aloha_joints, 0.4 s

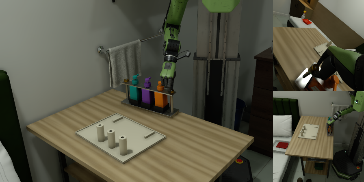R joints -35 16 125 -55 22, 291 -227 901, 0 0 -100, 99 -15 0, 11, tips 15 27 124, 16 61 124, 6 45 63, -10 43 56. Torso joints 871. Base. Camera 1684 -53 1505, -89 -22 -40, -22 97 -5
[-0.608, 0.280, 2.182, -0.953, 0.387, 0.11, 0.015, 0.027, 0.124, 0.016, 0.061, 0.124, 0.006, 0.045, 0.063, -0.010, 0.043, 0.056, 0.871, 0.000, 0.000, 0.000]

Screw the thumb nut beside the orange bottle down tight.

[-0.573, 0.275, 2.159, -0.960, 0.412, 0.00, 0.020, 0.051, 0.116, 0.018, 0.050, 0.120, 0.006, 0.045, 0.063, -0.010, 0.042, 0.056, 0.871, 0.000, 0.000, 0.000]
